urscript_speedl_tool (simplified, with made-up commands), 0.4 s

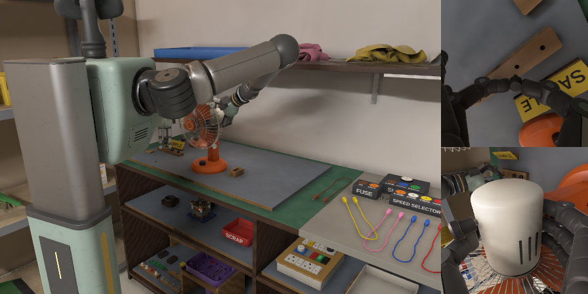R -37 348 1460, -63 59 50, 47 81 -35, 67, tips 0 -47 144, 23 36 146, 0 37 146, -23 38 146. L -290 522 1667, 0 100 1, -9 -1 100, 10, tips 0 16 128, 23 -82 143, 0 -12 130, -23 -87 141. Base. Camera 1369, -1 31 95, 100 2 0

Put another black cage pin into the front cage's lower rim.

right: speedl(in_tool([0.000, -0.001, 0.001, 0.00, 0.00, 0.00]), a=5)
right: rq_move(151)
right: set_thumb([0.000, 0.000, 0.000])
right: set_index([0.000, 0.000, 0.000])
right: set_middle([0.000, 0.000, 0.000])
right: set_ring([0.000, 0.000, 0.000])
left: speedl(in_tool([-0.030, -0.116, -0.021, -0.20, -0.24, -0.30]), a=5)
left: rq_move(255)
left: set_thumb([0.000, 0.000, 0.000])
left: set_index([0.000, 0.005, 0.003])
left: set_middle([0.000, 0.000, 0.000])
left: set_ring([0.000, 0.000, 0.000])
set_base([0.000, 0.000, 0.000])
